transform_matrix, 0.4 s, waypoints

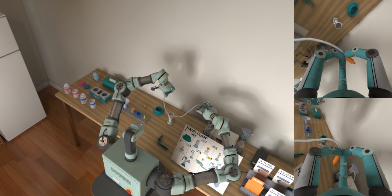R 633 -121 397, 55 78 -29, 81 -59 -5, 0, tips 0 -11 133, 6 4 133, -4 4 134. L 608 141 396, 43 0 -90, 22 97 11, 0, tips 0 12 132, 2 -2 132, -7 -6 131. Base. Camera -490 -496 1468, 60 45 -67, 61 -79 1
right matrix: 0.209 0.807 0.553 0.633 0.205 -0.589 0.782 -0.121 0.956 -0.050 -0.289 0.397; gripper: 0.000; thumb: 0.000 -0.011 0.133; index: 0.006 0.004 0.133; middle: -0.004 0.004 0.134
left matrix: -0.876 0.216 0.431 0.608 0.241 0.971 0.003 0.141 -0.418 0.106 -0.902 0.396; gripper: 0.000; thumb: 0.000 0.012 0.132; index: 0.002 -0.002 0.132; middle: -0.007 -0.006 0.131
base: 0.000 0.000 0.000

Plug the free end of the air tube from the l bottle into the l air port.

right matrix: 0.210 0.806 0.553 0.633 0.206 -0.589 0.781 -0.117 0.956 -0.051 -0.290 0.397; gripper: 0.003; thumb: 0.000 0.002 0.123; index: -0.011 -0.006 0.118; middle: 0.013 -0.007 0.117
left matrix: -0.876 0.216 0.431 0.608 0.240 0.971 0.001 0.144 -0.418 0.104 -0.902 0.396; gripper: 0.013; thumb: 0.000 -0.006 0.118; index: -0.020 0.011 0.107; middle: 0.014 0.008 0.110
base: 0.000 -0.015 0.001
